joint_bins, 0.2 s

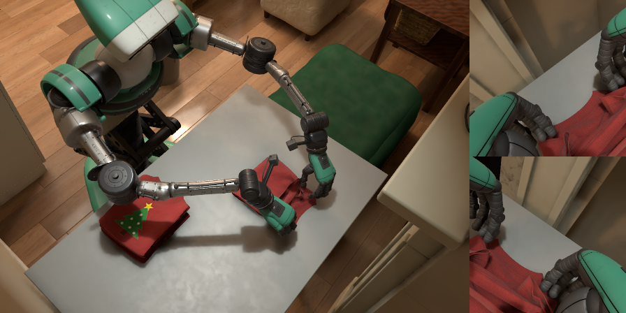R joints 100 22 -80 65 71 -60 43, 717 -37 821, -10 22 -97, 99 12 -8, 27, tips 15 26 124, 21 68 125, 4 68 125, -13 66 122, -28 68 109. L joints 97 25 -74 58 78 -61 20, 734 95 822, -13 -20 -97, -96 26 7, 26, tips 15 -26 124, 21 -66 126, 4 -68 125, -12 -66 122, -28 -69 110. Torso joints 126. Base. Camera 901 -596 1952, -31 47 -83, 79 61 5

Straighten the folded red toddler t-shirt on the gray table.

128 129 127 130 123 131 132 74 128 129 129 128 127 129 128 128 128 128 128 128 128 128 128 127 129 128 129 126 131 129 70 128 127 127 128 128 128 128 128 128 128 128 128 128 128 128 128 128 128 128
